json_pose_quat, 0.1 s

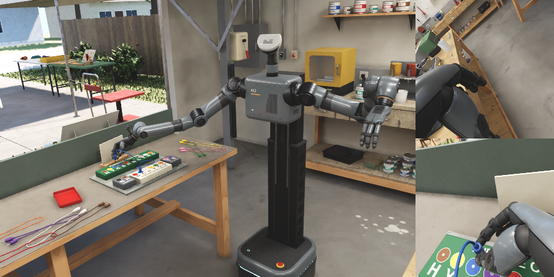R 665 -683 96, 69 20 -70, 12 -98 -17, 1, tips 15 34 123, 24 57 125, 6 45 63, -14 43 56. L 332 635 360, 0 0 -100, -100 0 0, 96, tips 17 13 122, 29 -106 123, 6 -107 125, -18 -107 121. Base. Camera 1761 1093 879, -69 -65 -33, -67 74 -6
{"right": {"position": [0.665, -0.683, 0.096], "rotation": [0.101, -0.920, -0.022, -0.377], "gripper": 0.001, "thumb": [0.015, 0.034, 0.123], "index": [0.024, 0.057, 0.125], "middle": [0.006, 0.045, 0.063], "ring": [-0.014, 0.043, 0.056]}, "left": {"position": [0.332, 0.635, 0.360], "rotation": [0.000, -0.707, 0.707, 0.000], "gripper": 0.096, "thumb": [0.017, 0.013, 0.122], "index": [0.029, -0.106, 0.123], "middle": [0.006, -0.107, 0.125], "ring": [-0.018, -0.107, 0.121]}, "base": [0.000, 0.000, 0.000]}

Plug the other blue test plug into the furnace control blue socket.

{"right": {"position": [0.664, -0.683, 0.096], "rotation": [0.100, -0.921, -0.021, -0.376], "gripper": 0.000, "thumb": [0.018, 0.042, 0.121], "index": [0.023, 0.050, 0.123], "ring": [-0.013, 0.043, 0.056]}, "base": [0.000, 0.000, 0.001]}
